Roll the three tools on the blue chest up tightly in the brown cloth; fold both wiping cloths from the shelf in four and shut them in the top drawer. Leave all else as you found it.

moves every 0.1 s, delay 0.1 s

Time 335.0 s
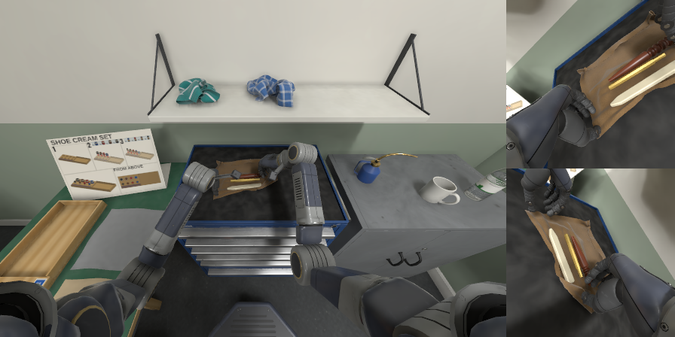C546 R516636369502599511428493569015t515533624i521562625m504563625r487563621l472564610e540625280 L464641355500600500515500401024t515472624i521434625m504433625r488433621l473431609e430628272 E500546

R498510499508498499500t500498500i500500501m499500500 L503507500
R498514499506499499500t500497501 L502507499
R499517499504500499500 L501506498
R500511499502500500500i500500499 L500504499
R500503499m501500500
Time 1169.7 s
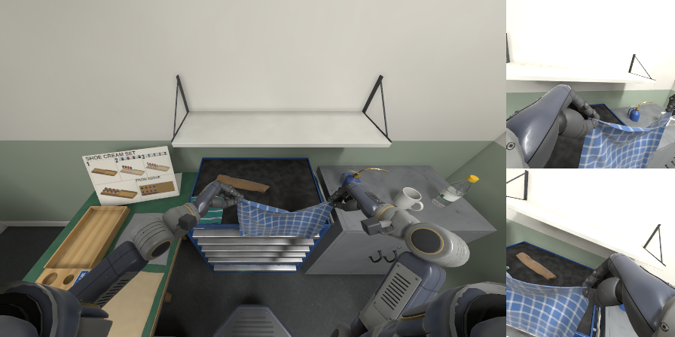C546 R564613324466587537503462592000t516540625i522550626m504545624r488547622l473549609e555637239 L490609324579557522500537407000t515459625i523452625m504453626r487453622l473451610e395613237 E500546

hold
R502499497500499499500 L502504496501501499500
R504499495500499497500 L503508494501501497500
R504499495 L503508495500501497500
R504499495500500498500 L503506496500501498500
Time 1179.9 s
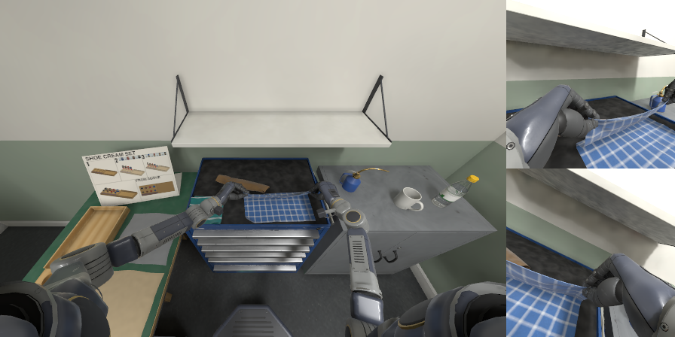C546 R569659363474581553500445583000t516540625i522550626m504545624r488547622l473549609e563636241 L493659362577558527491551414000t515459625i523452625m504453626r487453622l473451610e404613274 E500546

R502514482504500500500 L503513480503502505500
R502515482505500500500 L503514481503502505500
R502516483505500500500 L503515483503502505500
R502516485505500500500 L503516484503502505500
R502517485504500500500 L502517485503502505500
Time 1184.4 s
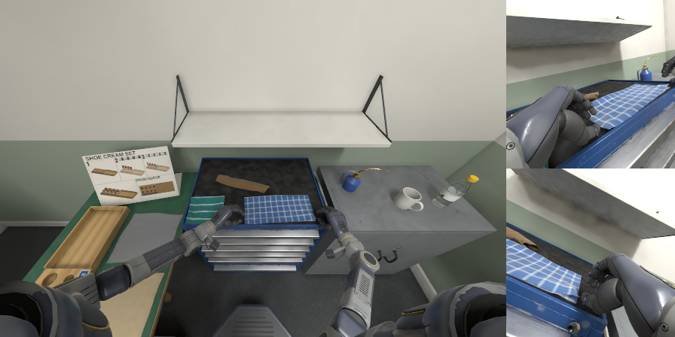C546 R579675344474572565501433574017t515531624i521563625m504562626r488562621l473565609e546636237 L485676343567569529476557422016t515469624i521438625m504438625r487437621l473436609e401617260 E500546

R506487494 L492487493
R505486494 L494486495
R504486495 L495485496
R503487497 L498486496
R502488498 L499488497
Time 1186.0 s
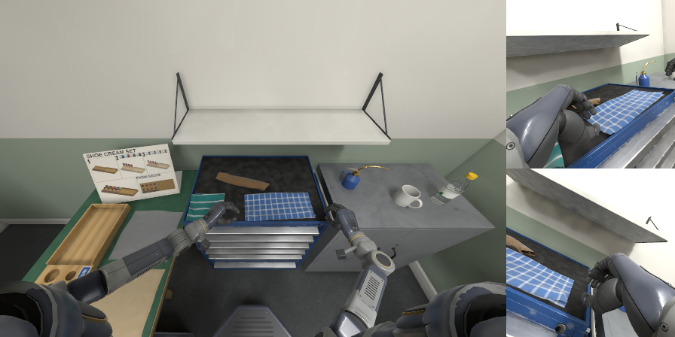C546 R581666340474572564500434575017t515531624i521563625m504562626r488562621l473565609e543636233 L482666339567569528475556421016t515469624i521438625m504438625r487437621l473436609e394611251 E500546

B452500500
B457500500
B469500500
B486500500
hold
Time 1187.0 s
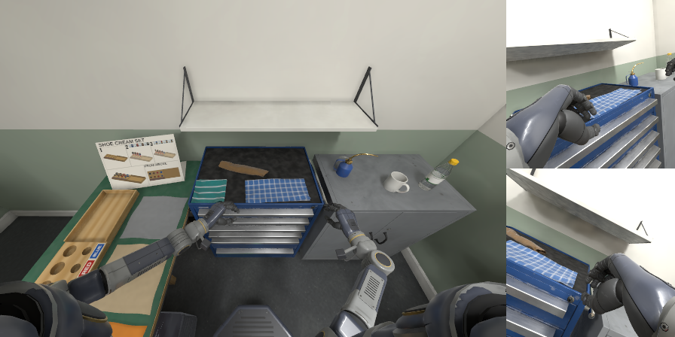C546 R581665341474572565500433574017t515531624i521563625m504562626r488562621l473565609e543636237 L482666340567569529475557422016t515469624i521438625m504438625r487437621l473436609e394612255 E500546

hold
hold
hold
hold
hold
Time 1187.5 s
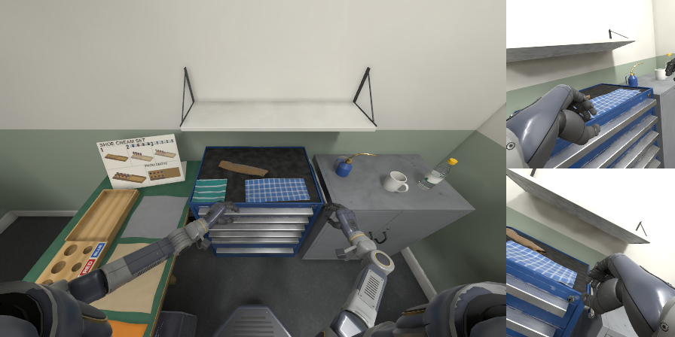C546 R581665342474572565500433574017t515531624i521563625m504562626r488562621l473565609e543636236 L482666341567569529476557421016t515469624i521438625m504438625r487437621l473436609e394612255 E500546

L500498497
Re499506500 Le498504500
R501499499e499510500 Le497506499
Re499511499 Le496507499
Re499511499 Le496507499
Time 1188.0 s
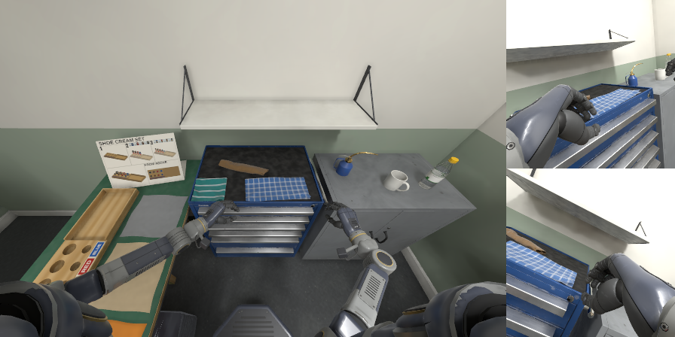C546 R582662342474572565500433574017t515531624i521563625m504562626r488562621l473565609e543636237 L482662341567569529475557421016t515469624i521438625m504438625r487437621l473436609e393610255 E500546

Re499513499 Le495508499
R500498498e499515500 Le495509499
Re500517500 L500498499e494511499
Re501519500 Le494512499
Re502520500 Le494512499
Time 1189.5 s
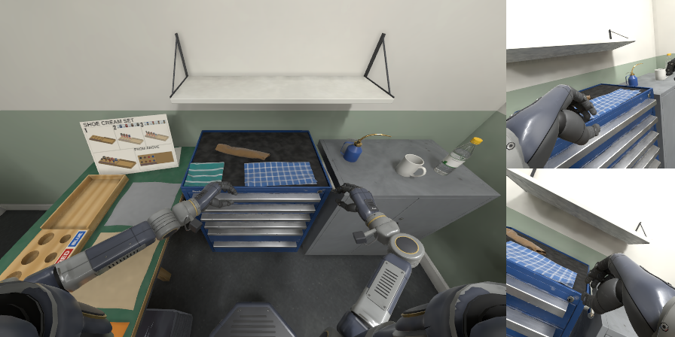C546 R581630342474572565500433574017t515531624i521563625m504562626r488562621l473565609e547637237 L482631341567569529476557421016t515469624i521438625m504438625r487437621l473436609e385598254 E500546

R501500499e510521502 Le496511502
Re509517501 L501500499e497509502
Re507513501 Le497507502
Re506510501 L500500499e498505502
R500500499e505509501 Le498504501
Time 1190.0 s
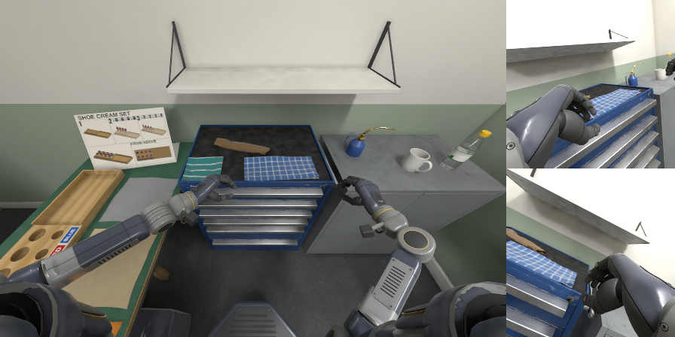C546 R581622342474572565500433574017t515531624i521563625m504562626r488562621l473565609e551637238 L482622341567569529475557421016t515469624i521438625m504438625r487437621l473436609e383594255 E500546

Re504506501
hold
hold
hold
R500501499t500499501i500502501m500502500r500502500l500502500
R499503499502501500500t500490501i500510501m500511500r500510500l500510500
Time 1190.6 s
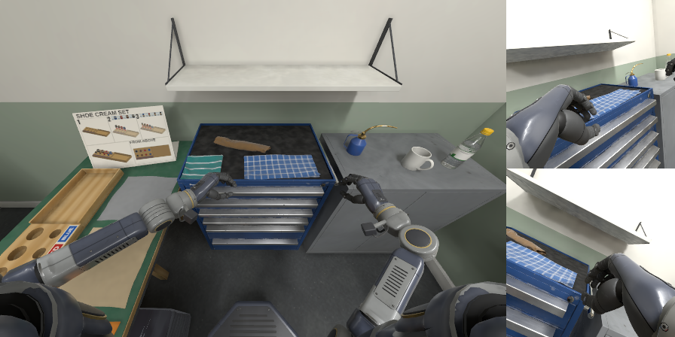C546 R581620342474572565500433574017t515531624i521563625m504562626r488563621l473565609e552637238 L482621341567569529475557422016t515469624i521438625m504438625r487437621l473436609e382594256 E500546

R497506498504501499500t500487500i500513500m500514500r500510500l500513500
R493510497507502499500r500511500l500511500
R490515497510503499500r500507500
R486519497512503499500
R484520497513504498500
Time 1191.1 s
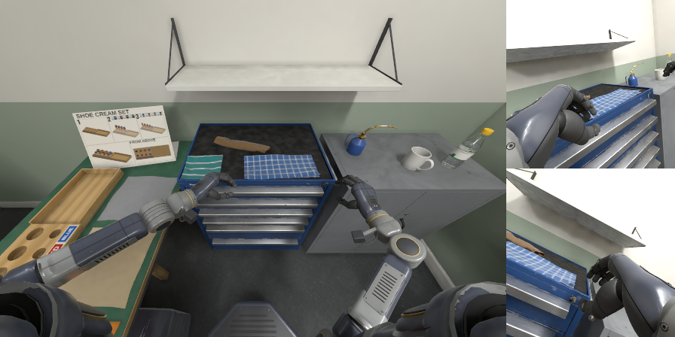C546 R578626341478563574502424565043t515518624i521576625m504576626r488576622l473579609e537635235 L482621341567569529475557421016t515469624i521438625m504438625r487437621l473436609e382594256 E500546

R483521497514504498500
R482521497514504498500e469490499
R481520498514504498500
R480519499514504497500
R480519498514504497500
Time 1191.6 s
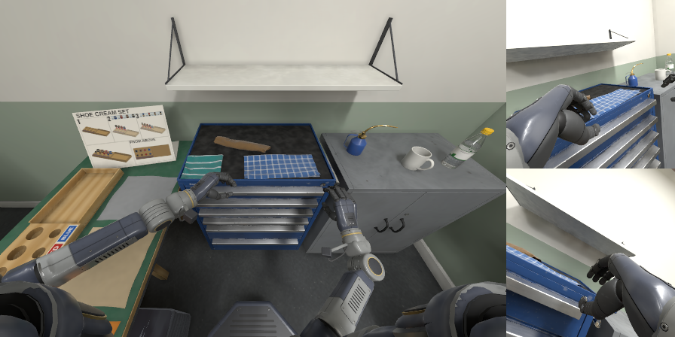C546 R568636341486541590503409542044t515518624i521576625m504576626r488577622l473579609e520628234 L482620341567569529476557421016t515469624i521438625m504438625r487437621l473436609e383594256 E500546

R480518498515504498500
R479518499515504498500
R479517500514504498500
R478517504512504498500
R476516509511504498500
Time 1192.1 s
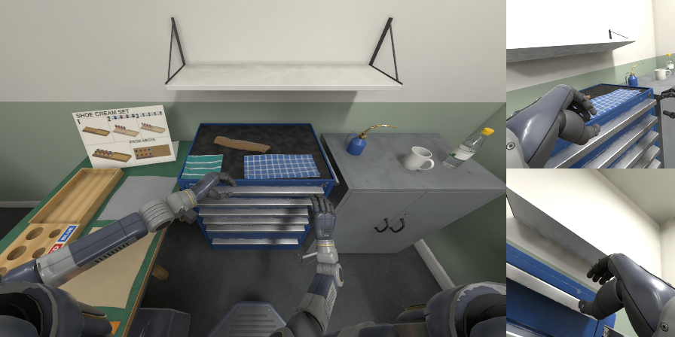C546 R556645341496515599502401515044t515518624i521576625m504576626r488577622l473579609e518627239 L482620341567569529475557421016t515469624i521438625m504438625r487437621l473436609e383594256 E500546

R478512511510503498500e513507511
R482510511508502499500e517508508
R488508508505501499500e514506506
R494504504
R497501501501500500500
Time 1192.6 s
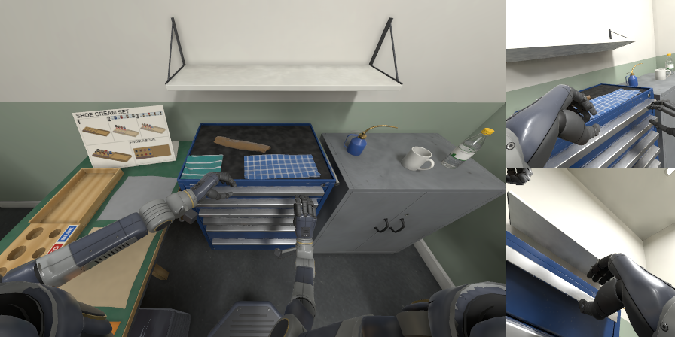C546 R546651347501501600500400501044t515518624i521576625m504576626r488577622l473579609e524631243 L482621341567569529475557421016t515469624i521438625m504438625r487437621l473436609e383594255 E500546

hold
hold
hold
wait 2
R502499500
hold
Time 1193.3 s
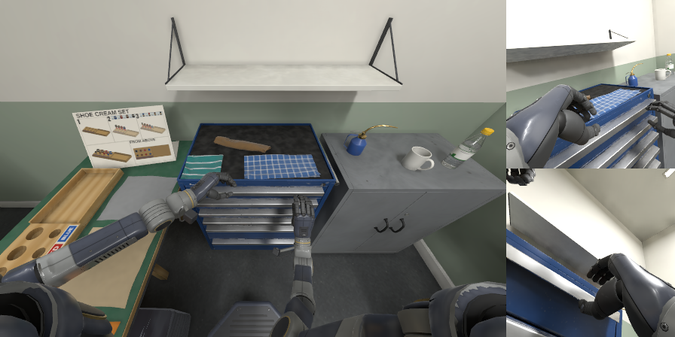C546 R546651347500500600500400500044t515518624i521576625m504576626r488577622l473579609e524631244 L482621341567569529476557421016t515469624i521438625m504438625r487437621l473436609e383594256 E500546

R501500500
hold
hold
R501499499
R502499499498500500500
R503499500496500500500
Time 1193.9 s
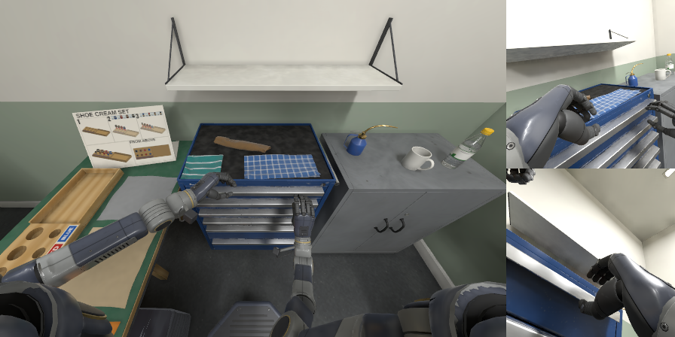C546 R546651348501501600500400501044t515518624i521576625m504576626r488577622l473579609e524630243 L482621341567569529475557421016t515469624i521438625m504438625r487437621l473436609e383594256 E500546

R504498501495500500500
R505498503494500500500
R504498504494500500500
R503499506493500500500
R503499508493500500500
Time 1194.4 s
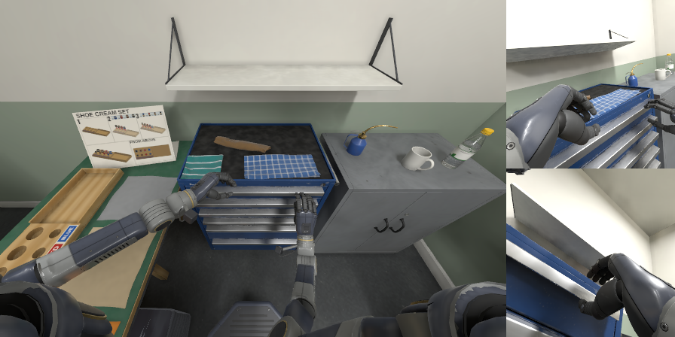C546 R548650350500512599500401512044t515518624i521576625m504576626r488577622l473579609e521629241 L482621341567569529475557421016t515469624i521438625m504438625r487437621l473436609e383594256 E500546

R503498511495500500500
R502498513497500500500
R501499514
R501500513
R501500509
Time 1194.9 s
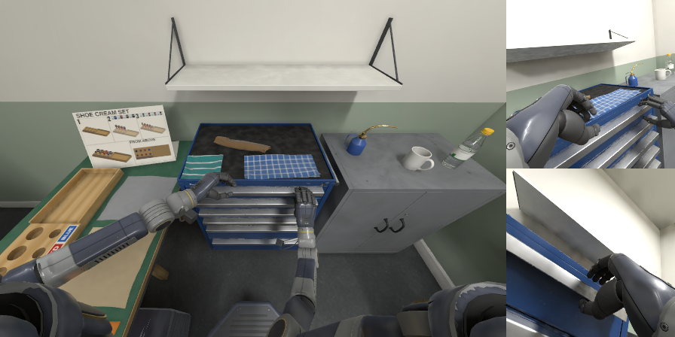C546 R548650357500519598500402519044t515518624i521576625m504576626r488577622l473579609e522630244 L482621341567569529476557421016t515469624i521438625m504438625r487437621l473436609e383594256 E500546

R500500505e503501502
Re502501500
R501499499
hold
hold
Rt500505500i500496500m500495499r500496500l500496500 L501500499
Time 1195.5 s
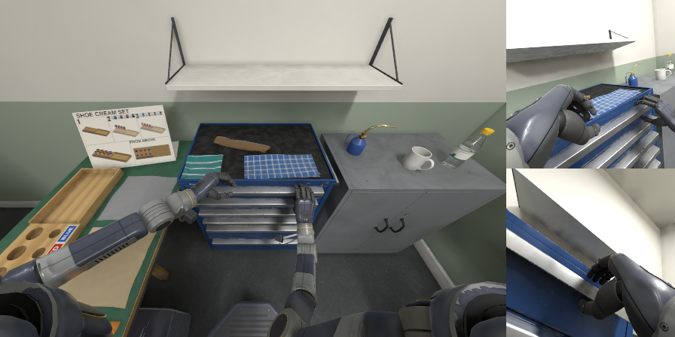C546 R548650359500519598500402519044t515518624i521576625m504576626r488577622l473579609e523630245 L482620341567569529476557421016t515469624i521438625m504438625r487437621l473436609e383594256 E500546

Rr500495500l500495500
Rt500505500i500496500m500495500r500495500l500495500
Rt500504500i500496500m500496500r500495500l500495500
Rt500504500i500496500m500496500r500495500l500495500
Ri500496500m500495500r500495500l500495500
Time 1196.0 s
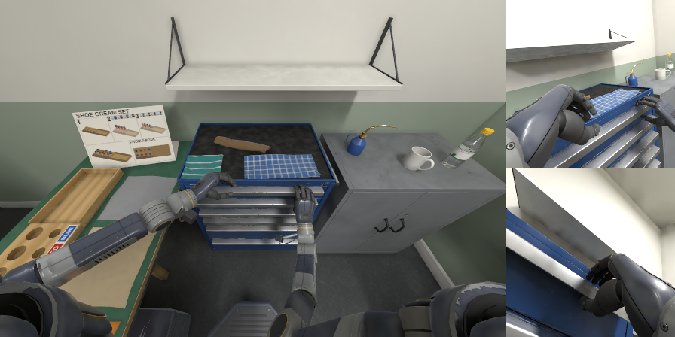C546 R548650359500519598500402519030t515524624i521570625m504569625r488570622l473571609e523630245 L482621341567569529475557421016t515469624i521438625m504438625r487437621l473436609e383594255 E500546

Rt500504500i500496500m500496500r500495500l500495500
Rt500499500i500496500m500496500r500495500l500495500
Ri500496500m500495500r500495500l500495500
Ri500496500r500495500l500495500
Ri500496500m500495500r500495500l500495500
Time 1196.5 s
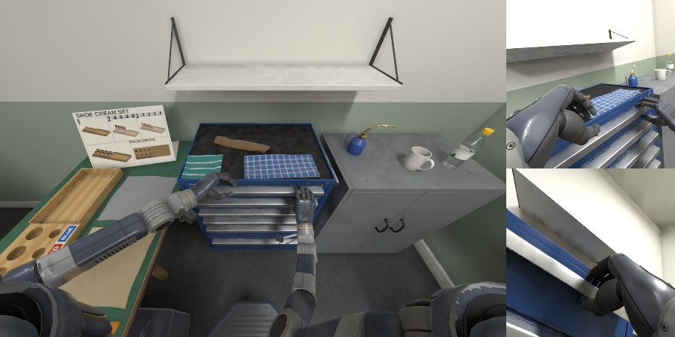C546 R548650359500519598500402519024t515524624i521564625m504562625r488562622l473564609e523630245 L482621341567569529476557421016t515469624i521438625m504438625r487437621l473436609e383594255 E500546

Ri500496500m500495500r500495500l500495500
Ri500496500m500499500r500495500l500495500
Ri500496500m500501500r500500499l500495500
R501501499499500501500r500501499l500495500
Rt501515497i500494498m500495498r500497499l500499500
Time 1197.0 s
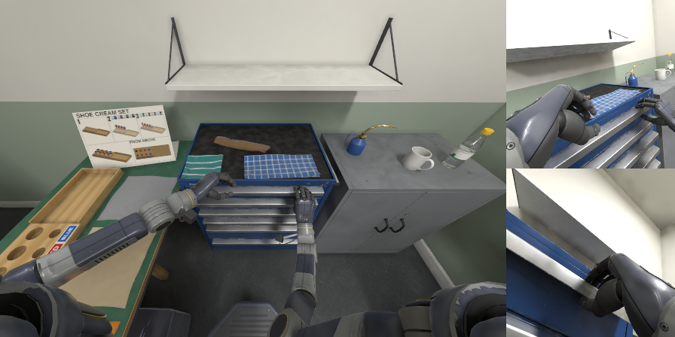C546 R548650359500519598500402519023t515523624i521560626m504561626r488560622l473556609e523630245 L482621341567569529476557422016t515469624i521438625m504438625r487437621l473436609e383594256 E500546

Rt503528492i499487495m501491497r500497499l500499500
Rt504536486i499482492m501488495r501495498l500499499
R501500499r501494498l500498499
Rt503534486i500481492m500488495r501495498l500497499
hold
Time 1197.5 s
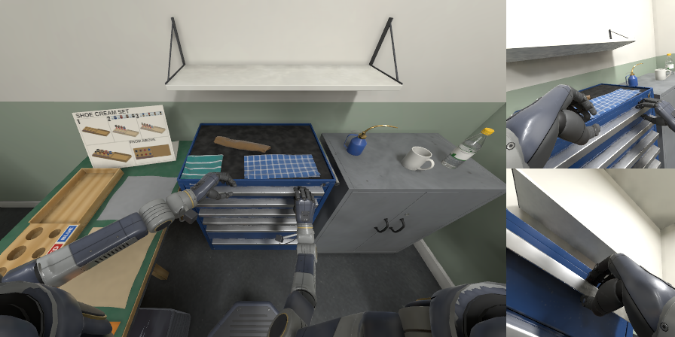C546 R548650359500518598500402518017t515527624i521559625m504559625r488559621l473556609e523630245 L482621341567569529476557421016t515469624i521438625m504438625r487437621l473436609e383594255 E500546

hold
hold
R500500497
R500500496
R500500494
R500500492
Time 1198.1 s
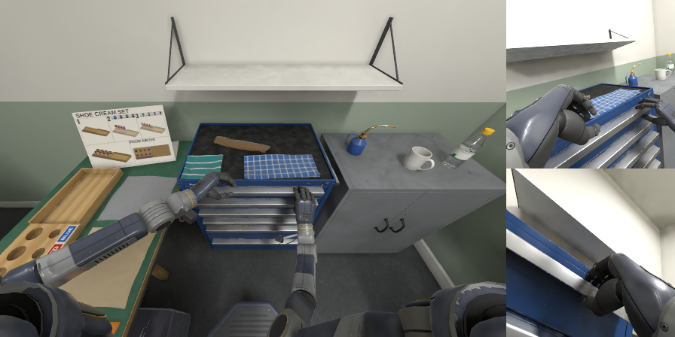C546 R548650358500518598500402518018t515527624i524559625m504559625r488559621l473556609e523630244 L482621341567569529475557421016t515469624i521438625m504438625r487437621l473436609e383594255 E500546

R500500490i496481492l501497499
R500500488
R500500487
R501499487
hold
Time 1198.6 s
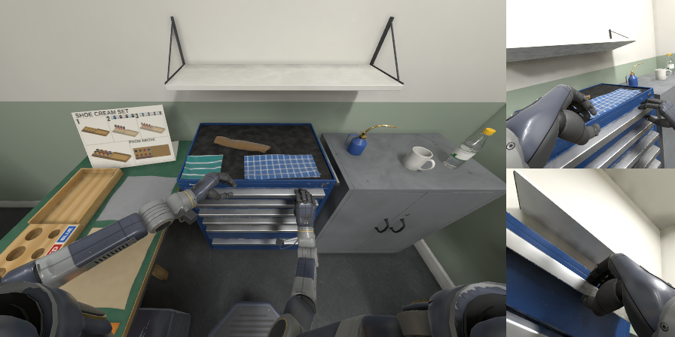C546 R548650355500518598499402518018t515527624i519559625m503560626r488559621l472556609e522630241 L482621340567569529475557421016t515469624i521438625m504438625r487437621l473436609e383594255 E500546

hold
hold
hold
R501500496
R501500494
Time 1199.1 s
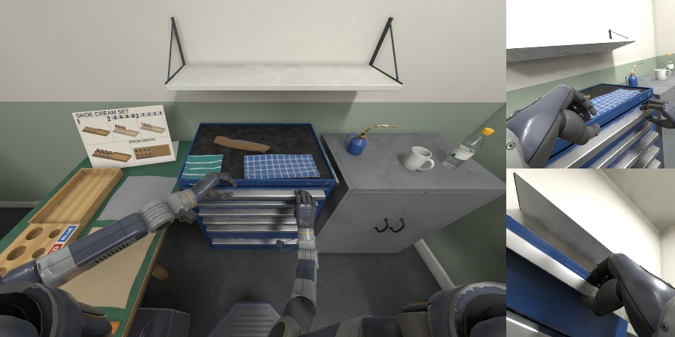C546 R548650354500518598499402518018t514527624i519559625m503560626r488559621l472556609e521629241 L482621341567569529476557421016t515469624i521438625m504438625r487437621l473436609e383594255 E500546

R501500490
R501500486
R501500483
R501500480
R501500477
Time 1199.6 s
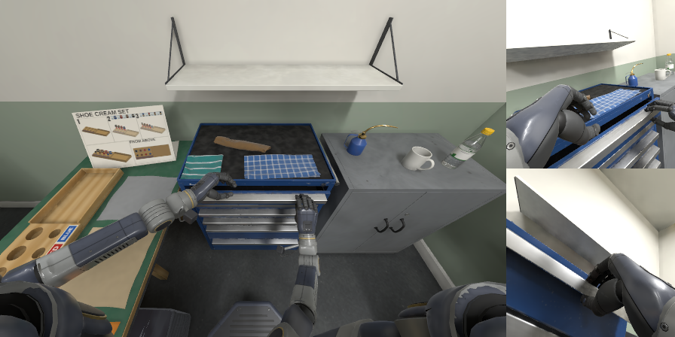C546 R548650347500518598499402518018t514527624i519559625m503560626r488559621l472556609e518628237 L482621341567569529475557421016t515469624i521438625m504438625r487437621l473436609e383594255 E500546

R501500475
R501500473
R501500472
R501500471e491492486
R501500470
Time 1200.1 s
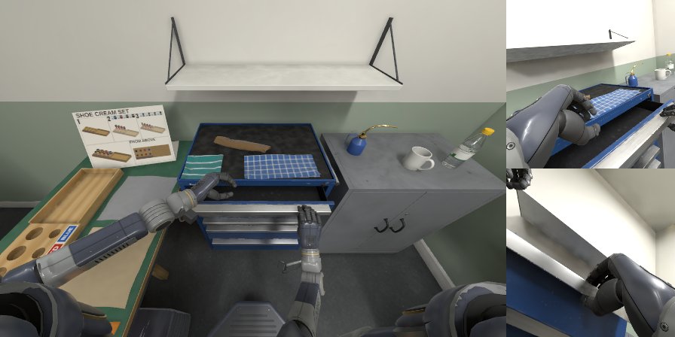C546 R548650333500518598499402518018t514527624i519559625m503560626r488559621l472556609e513624231 L482621341567569529476557421016t515469624i521438625m504438625r487437621l473436609e383594255 E500546

R501500469
R501500469
R501500470
R501500470
R501500471
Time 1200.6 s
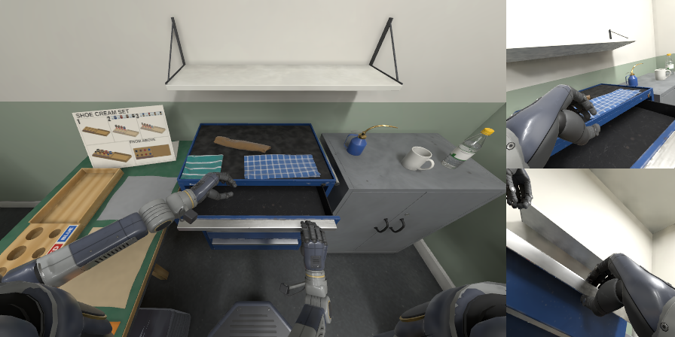C546 R548650317500518598499402518018t514527624i519559625m503560626r488559621l472556609e508619225 L482621341567569529476557421016t515469624i521438625m504438625r487437621l473436609e383594255 E500546

R501500472
R501500473
R501500475
R501500478
R501500480
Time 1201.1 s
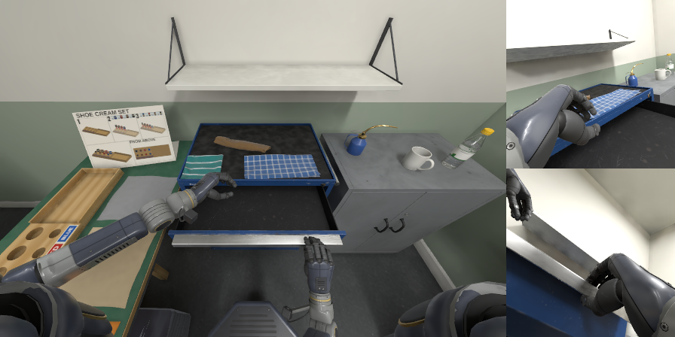C546 R548650304500518598499402518018t514527624i519559625m503560626r488559621l472556609e506615221 L482621341567569529476557421016t515469624i521438625m504438625r487437621l473436609e383594256 E500546

R501500483i501481492m501487494r500496499l502498499e495495500
R501500486
R501500490
R500500493i498482492
hold
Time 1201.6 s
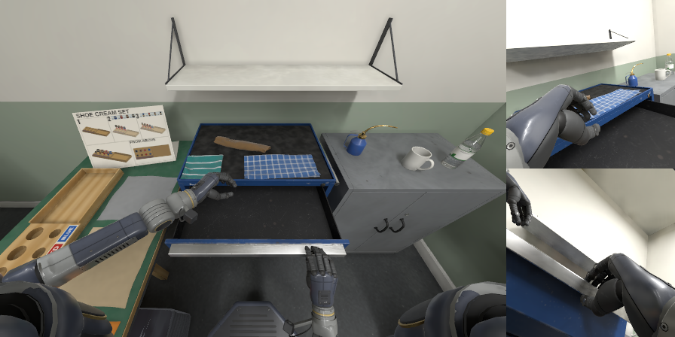C546 R548650297500518598500402518017t515527624i523559625m503559625r488559621l473556609e504614221 L482621341567569529475557421016t515469624i521438625m504438625r487437621l473436609e383594256 E500546

hold
hold
R500500495
R500500492
R500500487
R500500484e496496501
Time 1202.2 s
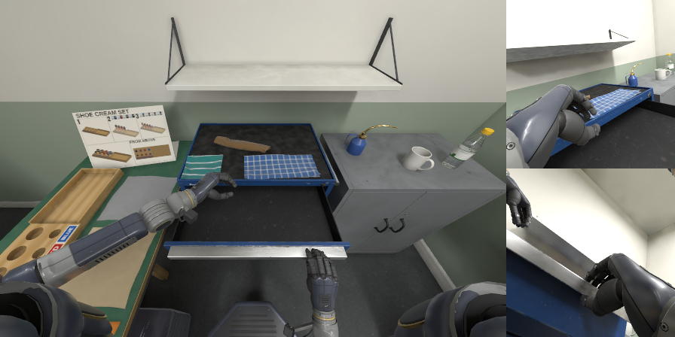C546 R548650294500518598500402518018t515527624i523559625m503559625r488559621l473556609e504613220 L482621341567569529475557421016t515469624i521438625m504438625r487437621l473436609e383594255 E500546

R500500482e495496502
R500500483
R500500487
R500500491
R500500494
